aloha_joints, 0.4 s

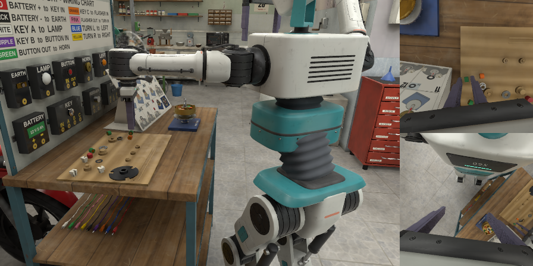R joints 150 15 -100 88 -33 99 -107, 305 -22 1222, 0 0 -100, 0 100 0, 128. L joints 92 65 -97 81 92 -85 -95, 489 452 871, 0 0 -100, -94 35 0, 26. Torso joints 333. Base. Camera -633 664 1264, 85 -40 -36, -42 -91 1
[1.597, 1.140, -1.695, 1.417, 1.600, -1.477, -1.650, 0.20, 2.613, 0.253, -1.748, 1.537, -0.572, 1.720, -1.871, 1.00, 0.333, 0.000, 0.000, 0.000]

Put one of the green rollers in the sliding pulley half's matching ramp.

[1.583, 1.139, -1.698, 1.419, 1.594, -1.460, -1.647, 0.20, 2.612, 0.252, -1.748, 1.537, -0.572, 1.721, -1.871, 1.00, 0.333, 0.000, 0.000, 0.000]
